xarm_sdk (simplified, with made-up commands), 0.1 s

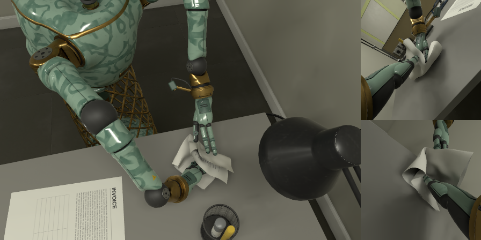R 490 -175 726, 15 12 -98, 25 95 16, 26, tips 46 87 63, 22 120 81, 4 130 84. L 440 -39 779, 19 -6 -98, -66 73 -17, 24, tips 46 -87 62, 22 -120 81, 3 -127 88. Camera 602 -443 1505, -29 47 -84, 85 53 0
right.set_servo_cartesian([489.7, -175.0, 725.9, 170.8, 6.2, 164.1])
right.set_gripper_position(271)
right.move_thumb(46.2, 87.1, 62.6)
right.move_index(22.0, 120.5, 81.0)
right.move_middle(4.1, 130.2, 84.2)
left.set_servo_cartesian([440.4, -38.6, 779.3, -170.3, 5.7, -136.9])
left.set_gripper_position(253)
left.move_thumb(46.3, -87.1, 62.3)
left.move_index(21.8, -120.4, 81.2)
left.move_middle(3.4, -127.0, 88.2)

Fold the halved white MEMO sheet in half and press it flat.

right.set_servo_cartesian([489.5, -175.7, 723.3, 171.9, 6.2, 164.2])
right.set_gripper_position(230)
right.move_thumb(46.4, 87.0, 62.6)
right.move_index(23.2, 118.2, 83.5)
right.move_middle(4.0, 124.7, 90.5)
left.set_servo_cartesian([439.7, -50.6, 776.1, -170.2, 5.7, -137.0])
left.set_gripper_position(256)
left.move_thumb(46.9, -86.7, 62.3)
left.move_index(22.3, -120.5, 81.0)
left.move_middle(3.4, -128.9, 85.1)
